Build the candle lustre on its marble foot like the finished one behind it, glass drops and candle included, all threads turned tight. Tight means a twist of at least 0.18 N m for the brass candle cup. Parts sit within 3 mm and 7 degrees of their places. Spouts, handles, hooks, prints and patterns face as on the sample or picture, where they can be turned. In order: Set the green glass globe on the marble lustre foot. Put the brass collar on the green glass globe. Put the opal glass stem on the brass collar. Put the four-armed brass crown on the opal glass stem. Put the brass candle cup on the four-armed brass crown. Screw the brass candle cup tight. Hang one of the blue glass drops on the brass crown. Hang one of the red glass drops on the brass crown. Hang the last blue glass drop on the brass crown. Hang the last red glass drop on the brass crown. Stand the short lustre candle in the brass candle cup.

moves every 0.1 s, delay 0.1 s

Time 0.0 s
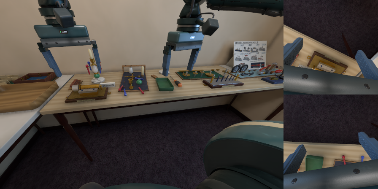C535 R533534336499600500410499457110e595492295 L447531327500600500410500456110e418490259 E474535

hold
R500499500 L500498500
R500494500e500494500 L500494500e500494500
R500488500e500488500 L500489500e500488500
R500483500e500483500 L500484500e499483500
R500479500e500480500 L500479500e500480500
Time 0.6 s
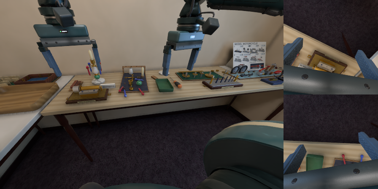C535 R533534336499600500410499457110e595493295 L447530327500600500410500456110e418491259 E474535

R500475500e499477499 L500474500e501478500
R500474500e499477499 L500473500e502478500
R500477500e499478500 L500477500e501479500
R500480500e500479500 L500480500e500479500
R500480500e500479500 L500480500e500479500
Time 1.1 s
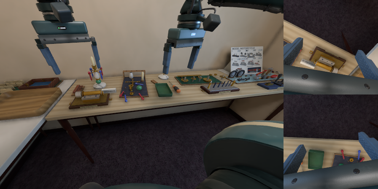C535 R533533336499600500410499457110e594493295 L447529327500600500410500456110e419491259 E474535

R500479500e500479500 L500479500e500479500
R500480500e500480500 L500480500e500479500
R500480500e500480500 L500480500e500480500
R500481500e500480500 L500481500e500480500
R500480500e500480500 L500480500e500480500
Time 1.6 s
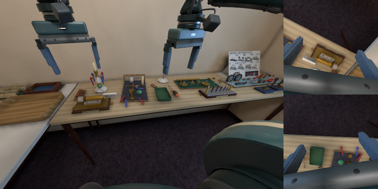C535 R533533336499600500410499457110e594493295 L447529327500600500410500456110e419491259 E474535

R500480500e500480500 L500480500e500480500
R500480500e500480500 L500480500e500480500
R500480500e500480501 L500481500e500480500
R500480500e500480501 L500480500e500480500
R500481500e500480500 L500480500e499480500
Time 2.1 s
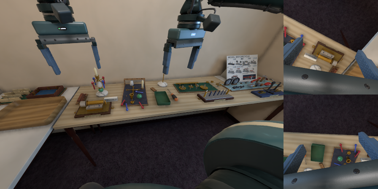C535 R533533336499600500410499457110e594493295 L447529327500600500410500456110e419491259 E474535

R500481500e500480500 L500480500e499480500
R500481500e500480500 L500481500e499480500
R500483500e501481501 L500484500e499480500
R500488500e501485501 L500489500e498483500
L500495500
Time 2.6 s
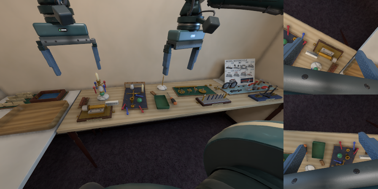C535 R533534336499600500410499457110e595492295 L447531327500600500410500456110e418490259 E474535

hold
hold
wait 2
L500499500
B501499500
B502497500
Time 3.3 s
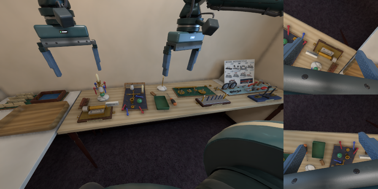C535 R533534336499600500410499457110e595492295 L447531327500600500410500456110e418490259 E474535

B503494499
B505491498
B507488498
B509486498
B510483497
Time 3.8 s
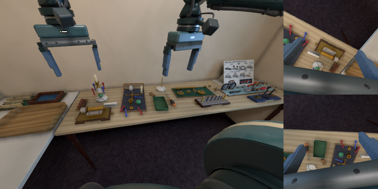C535 R533534336499600500410499457110e595492296 L447530327500600500410500456110e418490259 E474535

B511480497
B512478497
B514476496
B516473496
B517471496
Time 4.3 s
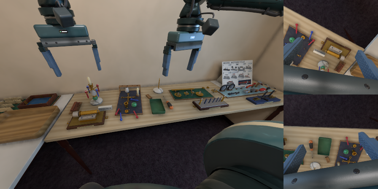C535 R533534336499600500410499457110e595492296 L447530327500600500410500456110e418490259 E474535

B518469495
B519468494
B519466494
B520464495
B521463495
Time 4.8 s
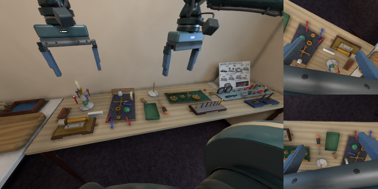C535 R533534336499600500410499457110e595492295 L447531327500600500410500456110e418490259 E474535

B522462494
B523461494
B523461494
B523460494
B523460493
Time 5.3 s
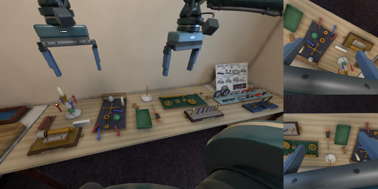C535 R533534336499600500410499457110e595492295 L447531327500600500410500456110e418490259 E474535

B523460493
B523460494
B523460494
B522461494
B522462494
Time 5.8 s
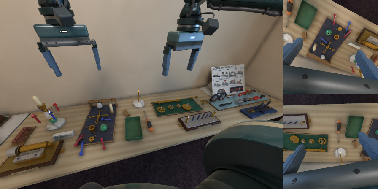C535 R533534336499600500410499457110e595492295 L447531327500600500410500456110e418490259 E474535

B522463494
B521464494
B520465495
B519466495
B518468495
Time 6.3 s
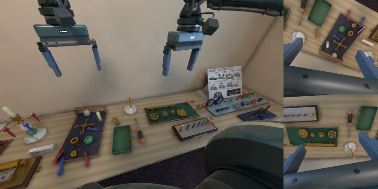C536 R533534336499600500410499457110e595492295 L447531327500600500410500456110e418490258 E474535

B517470495
B516472496
B515475496
B514477496
B512479496
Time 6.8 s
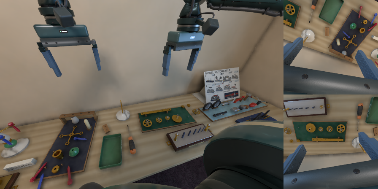C536 R533534336499600500410499457110e595492295 L447530327500600500410500456110e418490258 E474535

B510482497
B509485498
B508487498
B506489498
B504492499
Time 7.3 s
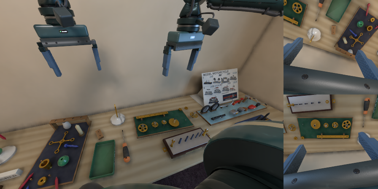C535 R533534336499600500410499457110e595492295 L447530327500600500410500456110e418490259 E474535

B503496500
hold
B500499500
B500499499
B501498499
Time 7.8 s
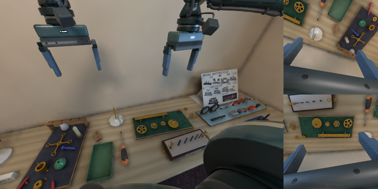C535 R533534336499600500410499457110e595492295 L447531327500600500410500456110e419490259 E474535

B502497500
B502496500
B503495499
B503495499
B503494499
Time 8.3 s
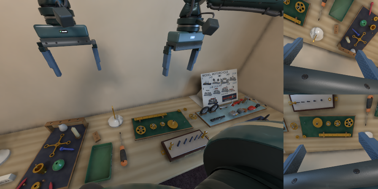C535 R533534336499600500410499457110e595492295 L447530327500600500410500456110e418490259 E474535

B504494499
B504493499
B504493499
B505492499
B505492499
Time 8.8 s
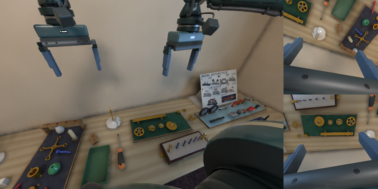C536 R533534336499600500410499457110e595492295 L447531327500600500410500456110e418490258 E474535

B505491499
B505491498
B505491498
B505491498
B506490499
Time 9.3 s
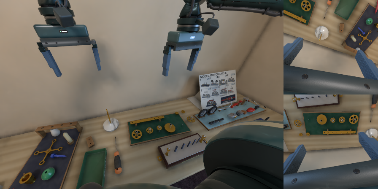C535 R533534336499600500410499457110e595492295 L447530327500600500410500456110e418490259 E474535

B506490499
B506491499
B505491498
B505491498
B505491499
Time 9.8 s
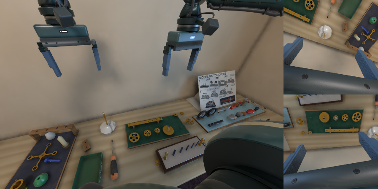C535 R533534336499600500410499457110e595492295 L447531327500600500410500456110e418490259 E474535

B505492499
B504493499
B504493499
B504493499
B504493499
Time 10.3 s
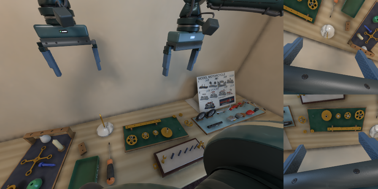C535 R533534336499600500410499457110e595492296 L447530327500600500410500456110e418490259 E474535

B503494499
B503495499
B502496499
B502497499
B502498500
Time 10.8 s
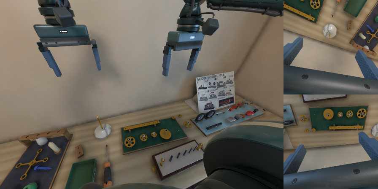C535 R533534336499600500410499457110e595492295 L447530327500600500410500456110e418490259 E474535

B501498500
hold
hold
hold
hold
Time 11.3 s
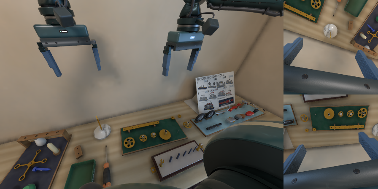C535 R533534336499600500410499457110e595492295 L447530327500600500410500456110e418490259 E474535

hold
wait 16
E501500
E514502
E541505
E575508
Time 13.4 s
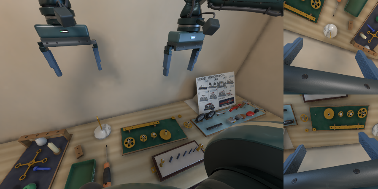C536 R536534335499600500409499460110e597492293 L450530328500600500409500458110e419490261 E476536

E606512
E628514
E638516
E635515
E617513
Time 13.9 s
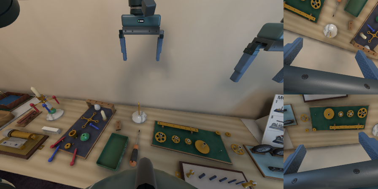C539 R586533302499600500401499511110e616491236 L507529340500600500400500510110e447488297 E506539

E588510
E552506
hold
hold
hold
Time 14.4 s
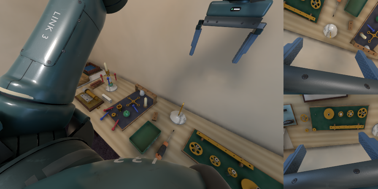C542 R610532258500600500415499553110e608490184 L555528326500600500415500552110e482487313 E532542

hold
hold
hold
L494506502499496500500
L487513504498492501500
L476524508496486502500
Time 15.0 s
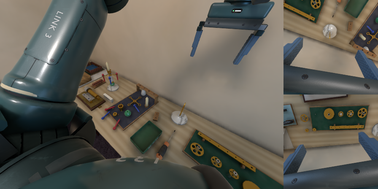C542 R610532257499600501416499554110e608490183 L554530326500600499413500549110e482487314 E532542

L468532510495481502470
L463537512494478502500
L461537512493477502500e463507516
L461538512493476501500e462508514
L462537512493476501500e461511513
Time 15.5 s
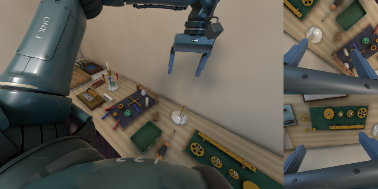C542 R610532257499600500416499554110e608490183 L536548331499599488401500514086e465490323 E532542

L461538513493477500500e460516513
L461538513493477500500e457525515
L462537513493477499500e454533515
L463537513494476498500e454535511
L464538513494477498500e454536506
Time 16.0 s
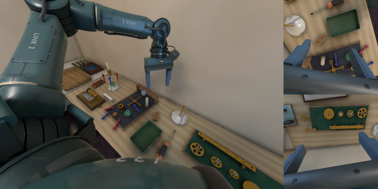C542 R610532257499600500416499554110e608490183 L515568338508597476405500470080e442502331 E532542

L464538513494477497500e454537501
L464539514494476497500e454540496
L464539514495476496500
L465539514495477496500
L466539514496477496500e463530483
